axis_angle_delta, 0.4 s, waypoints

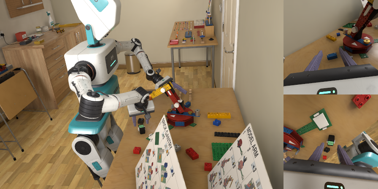R 297 -132 871, -18 47 -86, -93 -37 -1, 58. L 501 185 878, 80 -47 -38, -54 -83 -11, 72. Base. Camera 588 -1322 1607, -20 88 -42, 98 17 -10

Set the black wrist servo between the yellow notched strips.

right position: 0.0 0.0 0.0
left position: 0.5 0.3 -1.4; rotation: -0.49 0.73 0.47 7.8
base: 0.0 0.0 0.0
